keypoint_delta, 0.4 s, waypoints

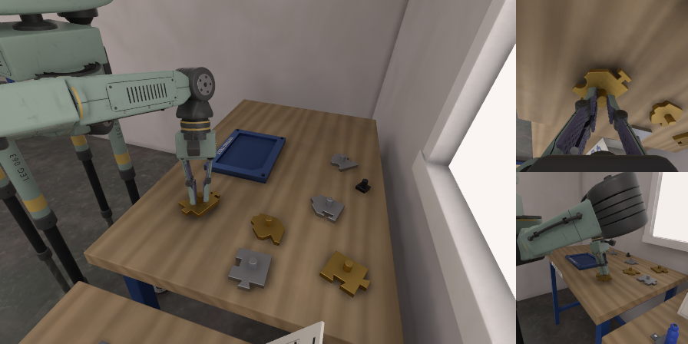R -119 413 490, 3 95 -30, 99 0 12, 15. Base. Camera 461, 3 57 82, 100 -5 0

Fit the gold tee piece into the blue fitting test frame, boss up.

R496455523540499502506499511 B500500500
